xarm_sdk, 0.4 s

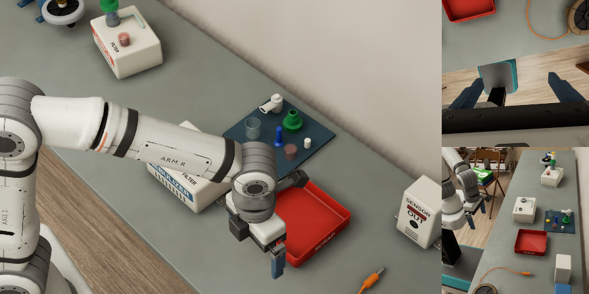R 424 -246 1115, 0 0 -100, 0 -100 0, 110. Base. Camera 10 -832 2229, 34 56 -76, 82 -57 -5
arm.set_servo_cartesian([424.0, -245.7, 1115.4, 180.0, 0.0, 0.0])
arm.set_gripper_position(850)
base.move(0.0, 0.0, 0.0)

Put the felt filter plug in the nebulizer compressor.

base.move(9.8, 0.0, 0.0)
